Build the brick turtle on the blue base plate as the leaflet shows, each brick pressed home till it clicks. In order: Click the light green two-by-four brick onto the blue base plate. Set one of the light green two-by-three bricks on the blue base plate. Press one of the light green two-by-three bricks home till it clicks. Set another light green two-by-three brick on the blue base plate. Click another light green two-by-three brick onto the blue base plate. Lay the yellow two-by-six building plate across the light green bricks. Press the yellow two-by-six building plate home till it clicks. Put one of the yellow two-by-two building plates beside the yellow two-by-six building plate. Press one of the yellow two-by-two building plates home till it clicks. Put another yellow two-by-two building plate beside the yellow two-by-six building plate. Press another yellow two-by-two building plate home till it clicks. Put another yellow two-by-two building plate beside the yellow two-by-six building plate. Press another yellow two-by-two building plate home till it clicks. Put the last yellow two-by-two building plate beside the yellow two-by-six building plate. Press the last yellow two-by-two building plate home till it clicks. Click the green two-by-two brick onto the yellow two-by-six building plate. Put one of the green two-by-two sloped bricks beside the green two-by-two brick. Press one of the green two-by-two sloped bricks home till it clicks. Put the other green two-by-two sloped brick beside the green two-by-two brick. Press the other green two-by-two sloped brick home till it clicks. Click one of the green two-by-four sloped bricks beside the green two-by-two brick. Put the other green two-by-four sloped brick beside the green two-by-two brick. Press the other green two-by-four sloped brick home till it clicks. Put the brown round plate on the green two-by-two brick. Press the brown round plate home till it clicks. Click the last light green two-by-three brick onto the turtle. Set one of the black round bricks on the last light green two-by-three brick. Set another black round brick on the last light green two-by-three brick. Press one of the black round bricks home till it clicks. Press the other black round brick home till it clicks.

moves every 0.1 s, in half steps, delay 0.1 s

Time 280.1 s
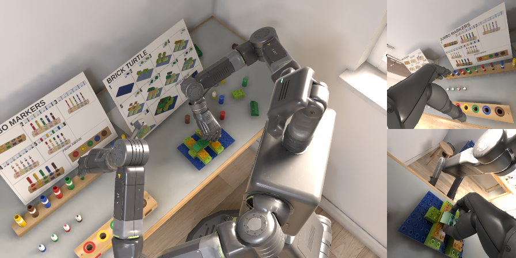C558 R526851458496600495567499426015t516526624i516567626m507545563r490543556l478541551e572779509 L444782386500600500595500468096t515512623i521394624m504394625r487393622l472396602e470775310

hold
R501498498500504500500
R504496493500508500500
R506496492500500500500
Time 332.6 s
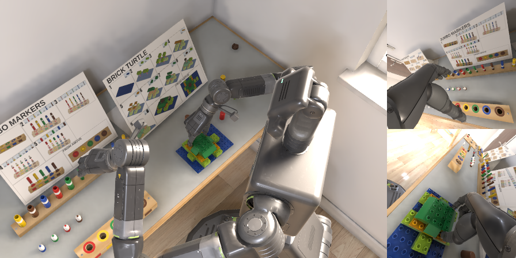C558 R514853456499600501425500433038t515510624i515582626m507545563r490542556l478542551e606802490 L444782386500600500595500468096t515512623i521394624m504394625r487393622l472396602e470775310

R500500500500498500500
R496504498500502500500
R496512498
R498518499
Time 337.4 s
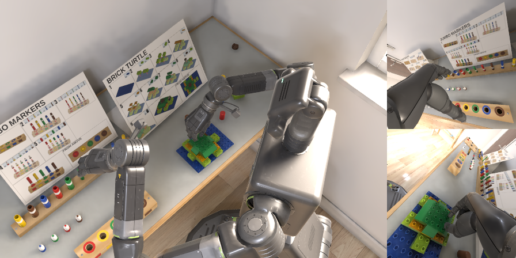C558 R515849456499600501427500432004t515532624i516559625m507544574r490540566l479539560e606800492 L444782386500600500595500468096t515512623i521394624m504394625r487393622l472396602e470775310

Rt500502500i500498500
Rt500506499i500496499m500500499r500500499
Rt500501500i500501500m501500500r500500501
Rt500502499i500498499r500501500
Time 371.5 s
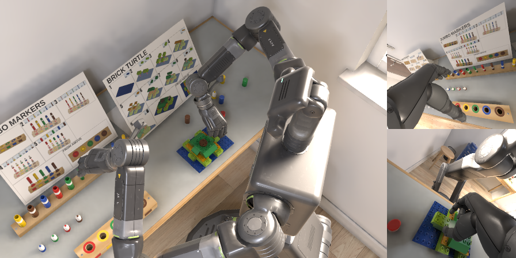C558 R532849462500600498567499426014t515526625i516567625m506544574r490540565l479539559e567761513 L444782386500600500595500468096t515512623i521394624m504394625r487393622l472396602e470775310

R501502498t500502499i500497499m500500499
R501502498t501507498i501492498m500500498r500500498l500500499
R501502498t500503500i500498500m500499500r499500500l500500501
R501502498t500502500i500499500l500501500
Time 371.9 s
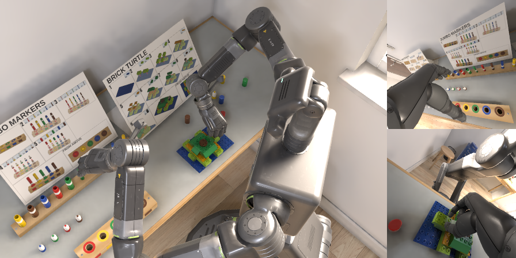C558 R532850462500600498567499426001t516534623i516558624m506544573r490540565l479539559e567761513 L444782386500600500595500468096t515512623i521394624m504394625r487393622l472396602e470775310

Rt500505499i500495499m500500498r500501499l500501498
Rt500499500i500501500m500501500r500500501l501500500
Rt500503499i500498499r501500500l500499500
Rt499498501i499503501m500500502r500500501l500499501
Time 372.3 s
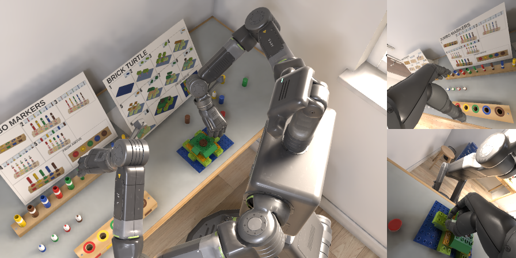C558 R532850462500600498567499426000t516537623i516556624m506544573r490540566l479539559e567761513 L444782386500600500595500468096t515512623i521394624m504394625r487393622l472396602e470775310

Rt500501500i500500501
Rt501506499i501495499m500500498r500500498l500501498
R501502498t501512496i502488496m500500497r500500497l501500497
R501510498t500499500i500501500m501500500r500500501l500500501
R501520498t499495502i499505502m500500502r500500502l500500502
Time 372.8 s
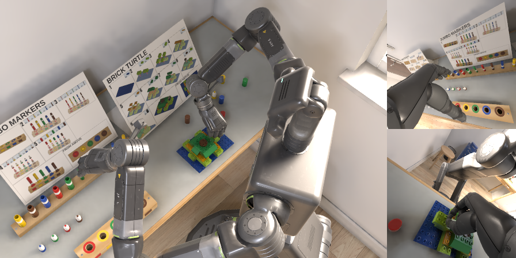C558 R532851462500600498567499426000t516542622i517553623m506544572r490540564l479539557e566761513 L444782386500600500595500468096t515512623i521394624m504394625r487393622l472396602e470775310

R501530498t499494502m500500502l500500502
R503538499t499497501i499503501
Rt499501500i500499500m500500498r500500498l501500498
R499500502t499505499i500496499m500500497r500500497
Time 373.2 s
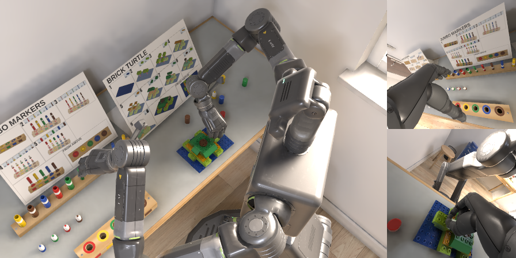C558 R532851462500600499567499425000t517541622i517552623m506544574r490540566l479539559e566762513 L444782385500600500595500468096t515512623i521394624m504394625r487393622l472396602e470775310

Rm500500497l501500497
Rt500506498i501495498m500500497r500500497
Ri501494498m500500497r500500497l501500497
Rm500500497r500500497
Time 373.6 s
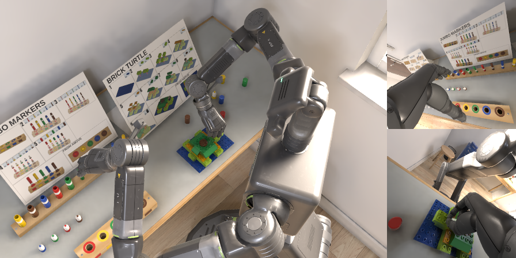C558 R531851462500600498567499426000t515542622i517553624m506544570r490540562l479539556e566762513 L444783386500600500595500468096t515512623i521394624m504394625r487393622l472396602e470775310

R504492497i501495498l500500498
R504474497t500501500i500499500m500500501r500500501l500500501
R504462497t500495501i499505501m500500502r500501504l500500503
R503472499t500492502i499508502r500500504
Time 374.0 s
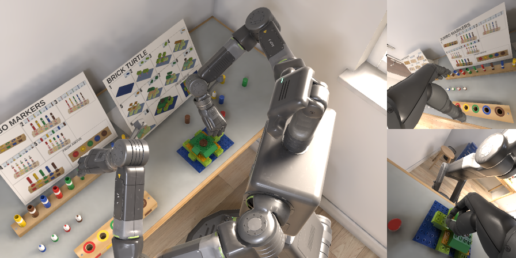C558 R532847462500600498567499426000t515540623i517553624m506544569r491540562l479539556e568760513 L444782386500600500595500468096t515512623i521394624m504394625r487393622l472396602e470775310

Ri499507501m500500502r499501503
R501496498m500500502r499500502l500500502
Rm500500502r500500502
Rm500500502l500500502
Rm500500502
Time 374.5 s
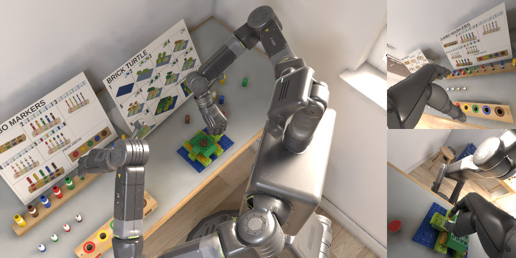C558 R532846462500600498567499426004t515533625i516560625m506544573r490540566l479539559e568760514 L444782386500600500595500468096t515512623i521394624m504394625r487393622l472396602e470775310

R504496500503496499500t499496500i499504500
R512486507507486495500t499493500i499508500
R528476520512476490500t500493500
R555470541513470489500m500499500
R580472563513470489500e550476509
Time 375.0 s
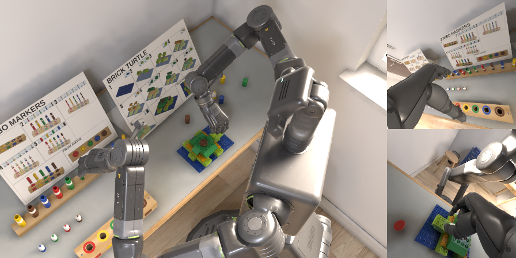C558 R534844464503600503573499432013t515528625i515566625m506544574r490540566l479539560e568759514 L444782386500600500595500468096t515512623i521394624m504394625r487393622l472396602e470775310

R599478578515472490500e578472510
R605484583514476491500
R606490586511478492500
R608496587510480494500
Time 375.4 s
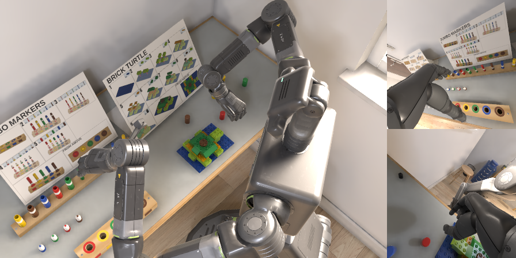C558 R555839481508599514586500448015t515526625i515568625m506543574r490540566l479539560e588753515 L444782386500600500595500467096t515512623i521394624m504394625r487393622l472396602e470774310

R609500585509484496500
R609504585509486496500
R606506586509486496500
R608508587509486496500e596482465
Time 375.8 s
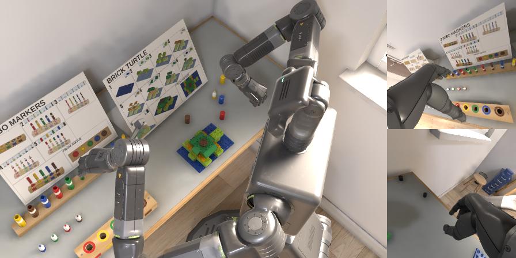C558 R576840499509598520591500458015t515526625i515568625m506543574r490540566l479539560e610750511 L444782386500600500595500468096t515512623i521394624m504394625r487393622l472396602e470774310

R606512586509486496500e588484463
R595512576506488497500e569488464
R557506546
R521502516503498499500
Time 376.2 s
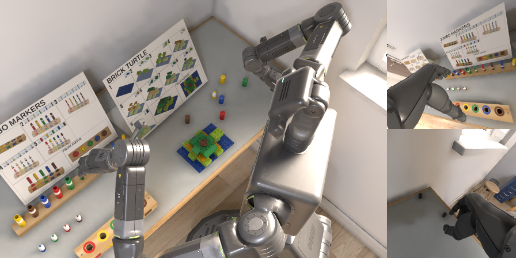C558 R596842516509596525594500466015t515526625i515568625m506543574r490540566l479539560e624747504 L444782386500600500595500468096t515512623i521394624m504394625r487393622l472396602e470775310

hold
R496498498
hold
hold
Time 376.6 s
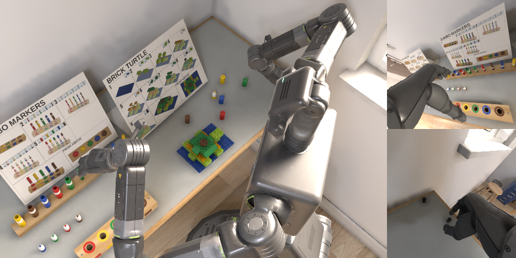C558 R597842517509596526594500467015t515526625i515568625m506543574r490540566l479539560e624747504 L444782386500600500595500468096t515512623i521394624m504394625r487393622l472396602e470775310

R539508532503496499500
R580518566505492498500
R602526582505490498500e522474485
R594528575505490498500e498472499
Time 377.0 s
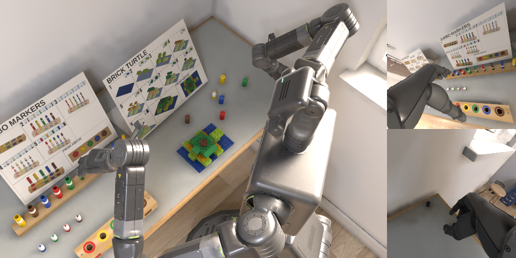C558 R607845525509596528595500470015t515526625i515568625m506543574r490540566l479539560e627744502 L444782386500600500595500468096t515512623i521394624m504394625r487393622l472396602e470775310

R573526562505490498500e487480507
R553524544e480488512
R526514523503496499500e486494509
R510504507e490498506
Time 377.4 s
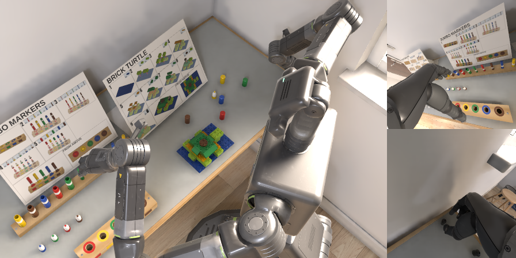C558 R621851537508595531597500475015t515526625i515568625m506543574r490540566l479539560e624741503 L444782386500600500595500468096t515512623i521394624m504394625r487393622l472396602e470774310

hold
hold
hold
hold
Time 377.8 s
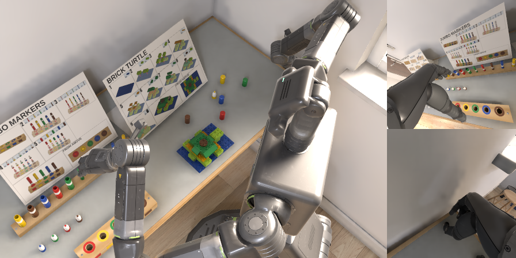C558 R622851537508595531597500476015t515526625i515568625m506543574r490540566l479539560e624741504 L444782386500600500595500468096t515512623i521394624m504394625r487393622l472396602e470774310

hold
hold
R496496498
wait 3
R501512498
R501528498
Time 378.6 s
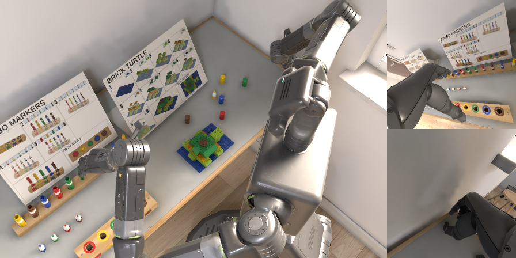C558 R621851537508595531597500476015t515526625i515568625m506543574r490540566l479539560e624741504 L444782386500600500595500468096t515512623i521394624m504394625r487393622l472396602e470774310

R499538497e461518522
R498540499
R499532497
R499522497
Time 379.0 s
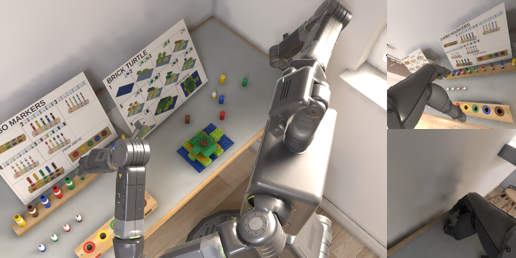C558 R622859537508595531597500476015t515526625i515568625m506543574r490540566l479539560e616745508 L444782386500600500595500468096t515512623i521394624m504394625r487393622l472396602e470775310

hold
R498502499
hold
hold
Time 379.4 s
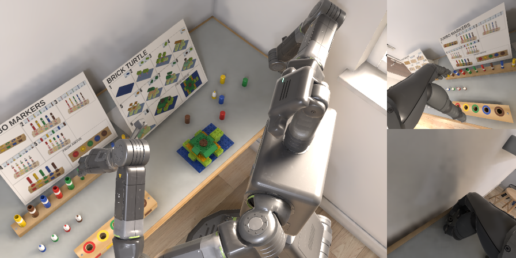C558 R621861537508595531597500476015t515526625i515568625m506543574r490540566l479539560e615746508 L444782386500600500595500468096t515512623i521394624m504394625r487393622l472396602e470775310

hold
Rt500506500i501495500
hold
Rt500506500i500495500
Rt500505500i500495500
Rt500505500i500495500
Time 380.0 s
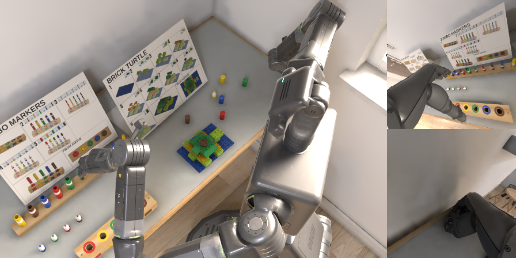C558 R621861537508595531597500476006t515532625i515563625m506543574r490540566l479539560e615746508 L444782386500600500595500468096t515512623i521394624m504394625r487393622l472396602e470775310

Rt500505500i501495500
Rt500502499i500497499
Rt500506498i501494498m500500499r500500499l500500499
Rt501510496i502490496m500500497r500500497l500500497
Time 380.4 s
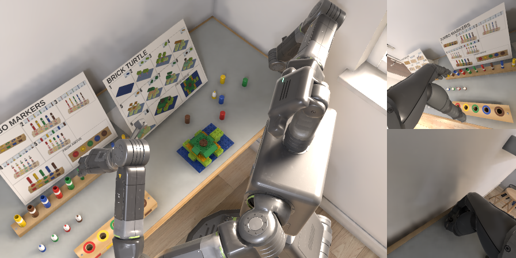C558 R621861537508595531597500476003t515534625i516560626m506543574r490540566l479539559e615746508 L444782386500600500595500468096t515512623i521394624m504394625r487393622l472396602e470775310

Rt501512496i502489496l501500497
Rt501512496m500500497r500500497
Ri501489497m500500497r500500497l501501498
Rm500500497l500500498
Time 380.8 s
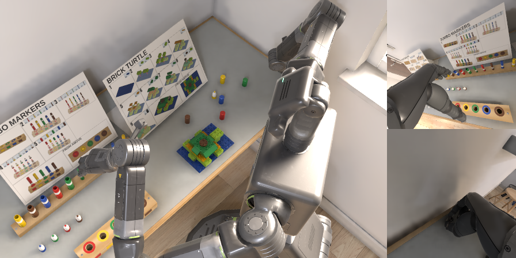C558 R621861537508595531597500476002t515535624i516560625m507543570r490540562l479539556e615746508 L444782386500600500595500468096t515512623i521394624m504394625r487393622l472396602e470775310

Rm500500497r500500497l500500498
Rm500500497r500500497l500500498
R499494497
R499478497m500500497r500501497l500501498
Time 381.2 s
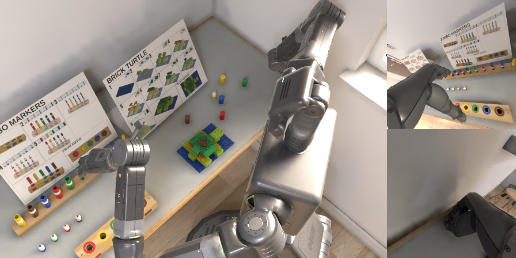C558 R621861537508595531597500476002t515535624i516560626m507544567r491540559l479540554e615746508 L444782386500600500595500468096t515512623i521394624m504394625r487393622l472396602e470775310

R496458495500504500500
R476442481500520500500
R452436463500540500500m500501498r499501499l500501499
R426440444500556500500
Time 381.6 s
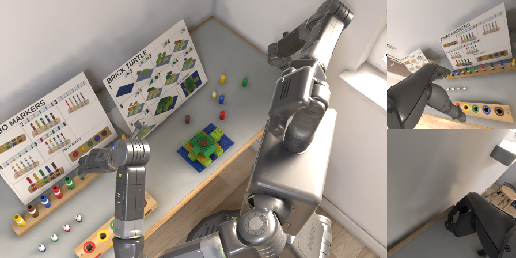C558 R619853535511595530594500467002t515535624i516560626m507544565r491541557l479540552e620742506 L444782386500600500595500468096t515512623i521394624m504394625r487393622l472396602e470775310

R409448433500564500500
R399458426500566500500t501511497r500501499l500501499
R395466421500568500500
R394474418500570500500
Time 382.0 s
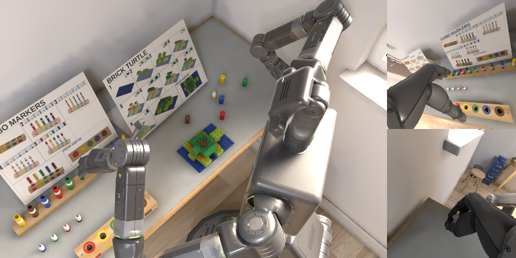C558 R599842519524595522568500427002t515535624i516560626m507545563r490542556l478542551e618744507 L444782386500600500595500468096t515512623i521394624m504394625r487393622l472396602e470775310

R394480418500570500500
R394486418500568500500
R392488417499568502500
R397492417497568501500
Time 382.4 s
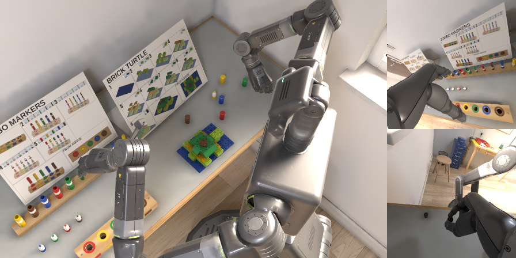C558 R579839503531595510528501404002t515535624i516560626m507545563r490542556l478542551e611747510 L444782386500600500595500468096t515512623i521394624m504394625r487393622l472396602e470775310

R395496417497570501500
R395502417500570500500
R395504417500570500500
R397508417499570502500
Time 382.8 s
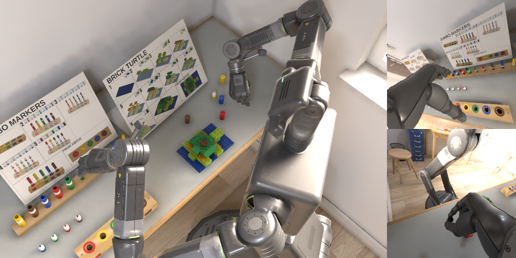C558 R558839487532594494481501402002t515535624i516560626m507545563r490542556l478542551e606750512 L444782386500600500595500468096t515512623i521394624m504394625r487393622l472396602e470775310

R398510418499570502500
R404516421499566502500
R413518429499560502500
R429520442499550502500e468512508
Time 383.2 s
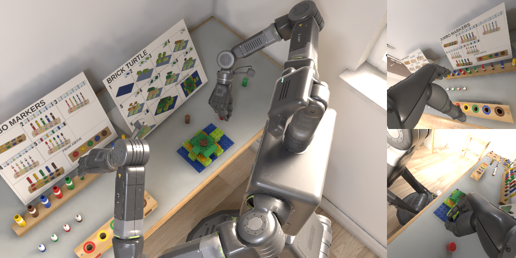C558 R539842471526595481441500419002t515535624i516560626m507545563r490542556l478542551e600754513 L444782386500600500595500468096t515512623i521394624m504394625r487393622l472396602e470775310

R448520454499540502500e472508505
R469512474501524503500
R489506487
hold
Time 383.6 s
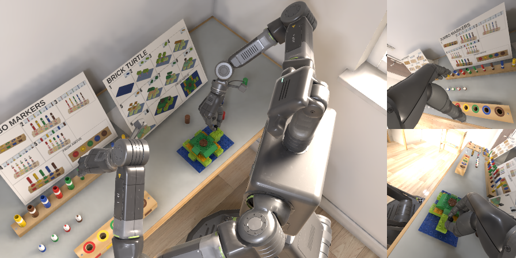C558 R532845465522595476427500432002t515535624i516560626m507545563r490542556l478542551e596755514 L444782386500600500595500468096t515512623i521394624m504394625r487393622l472396602e470774310

hold
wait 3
R502498496
R504498497
hold
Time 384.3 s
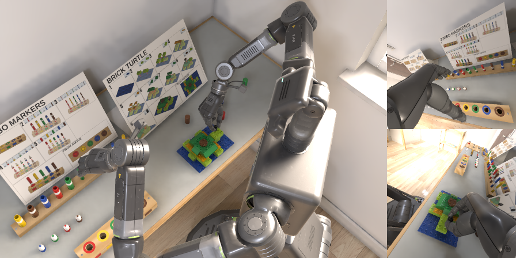C558 R532845465522595476427499432002t515535624i516560626m507545563r490542556l478542551e596755514 L444782386500600500595500468096t515512623i521394624m504394625r487393622l472396602e470774310

hold
hold
R501508498501500498500
R501516498
R501516498
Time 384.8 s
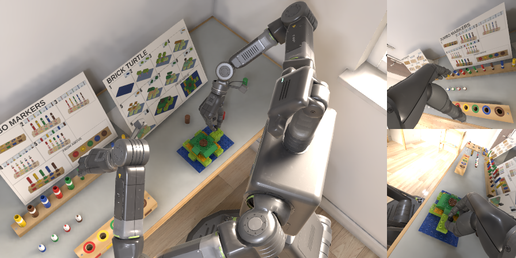C558 R532846465522595476427500432002t515535624i516560626m507545563r490542556l478542551e596755514 L444782386500600500595500468096t515512623i521394624m504394625r487393622l472396602e470774310

R498510499
R498506499
R499504497
R498502499
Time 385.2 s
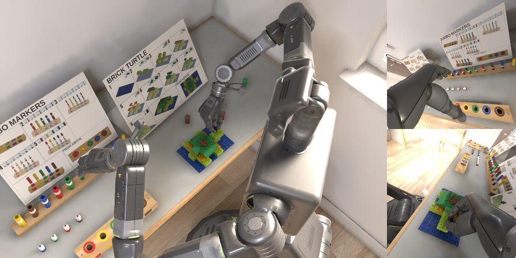C558 R532849465522595476427500432002t515535624i516560626m507545563r490542556l478542551e594756514 L444782386500600500595500468096t515512623i521394624m504394625r487393622l472396602e470774310

hold
R502502501
R504502500
R504500497501500498500
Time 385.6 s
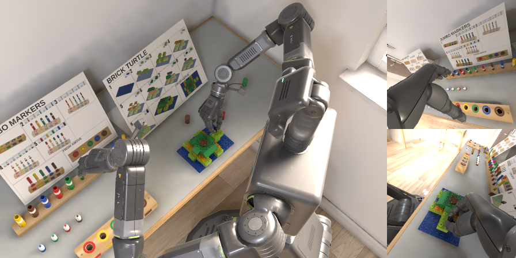C558 R532849465522595476427500432002t516535624i516559626m507545563r490542556l478542551e594756514 L444782386500600500595500468096t515512623i521394624m504394625r487393622l472396602e470774310

R503500495
R498502495
R497502496
R498502499
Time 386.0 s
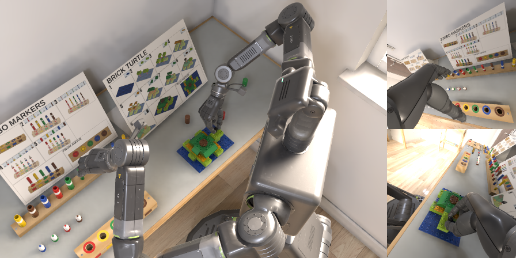C558 R532849465523595477427501432002t516535624i516559626m507545563r490542556l478542551e594756514 L444782386500600500595500468096t515512623i521394624m504394625r487393622l472396602e470774310

R502502501
R503506499
R503510499500500500500
hold
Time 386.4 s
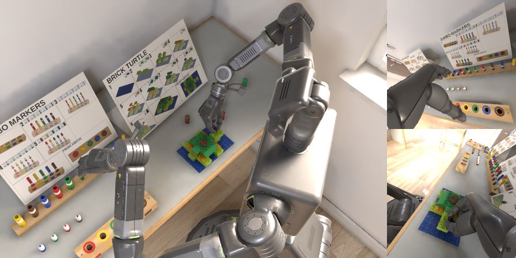C558 R532849465523595477427501432002t516535624i516559625m507545563r490542556l478542551e594757514 L444782386500600500595500468096t515512623i521394624m504394625r487393622l472396602e470774310

hold
Rt500507498i501494498r500501500
hold
R499496497t499499502i500501502m499499511r500498510l501497509
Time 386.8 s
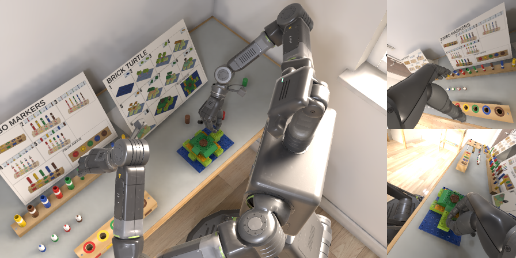C558 R532851465523594476427501432000t516541623i517553624m507545563r490543556l478542551e593757514 L444782386500600500595500468096t515512623i521394624m504394625r487393622l472396602e470774310

Rt499500502
Rt500501501i500499501
hold
Rt501506498i501493498m501500500r500500499l500500499
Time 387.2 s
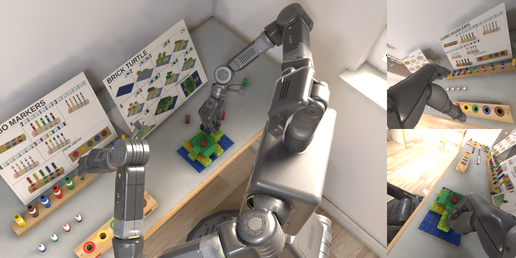C558 R532851465523594477427501432000t515541625i517554626m506544574r490540566l479539560e593757514 L444782386500600500595500468096t515512623i521394624m504394625r487393622l472396602e470774310

Rt501511496i502489496m501500497r500500497l500500497
Rl501500497
R498492499502500501500t500507498i501494498m500500498
R493478505506500506500t500497499i499503499m499500500r500500501l501500501
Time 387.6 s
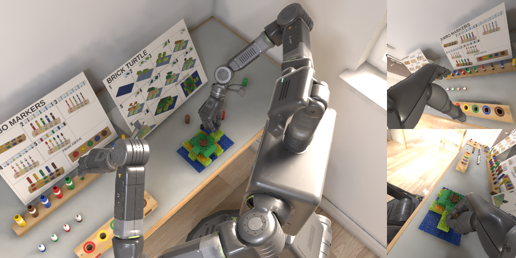C558 R532850465523595477427501432000t515542624i517552625m507544571r490540563l479539557e593757514 L444782386500600500595500468096t515512623i521394624m504394625r487393622l472396602e470774310

R480470516511500513500t499485500i498515500m499500502r500500502l500500502
R464480533522500523500t500482500i498518500m500500503
R455496542531498528500t500483501i499516501r500500502l500500502
R453506541531500528500t500491500l500500501
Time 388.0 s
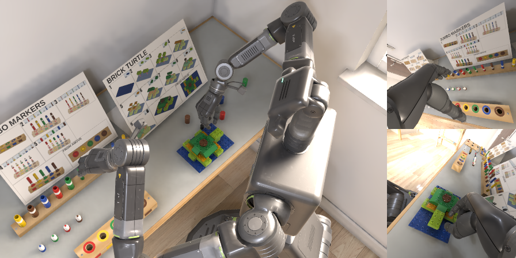C558 R525847472510599490427500431015t515526624i515569625m506544574r490540565l479539559e596755514 L444782386500600500595500468096t515512623i521394624m504394625r487393622l472396602e470774310

R466510529523500521500
R484506514
hold
hold
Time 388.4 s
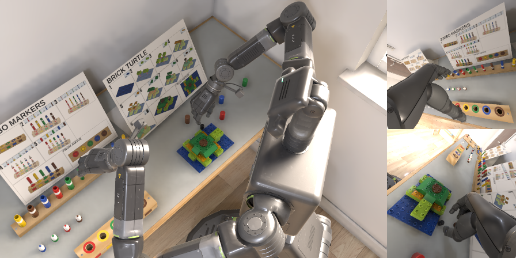C558 R520849476501600500427500431020t515522624i515572626m506544574r490540566l479539559e595755514 L444782386500600500595500468096t515512623i521394624m504394625r487393622l472396602e470774310

R501498498
R501500498t500502500i499497499
R498510499502508501500t500501500i500497499
R496524498502518501500t500506500i500494499m500500499r500500499l500500499
R497536496499520502500t500503500i500497500m500500501r499500500l500500501
R499542497499516502500i500499500m499500500l500500501
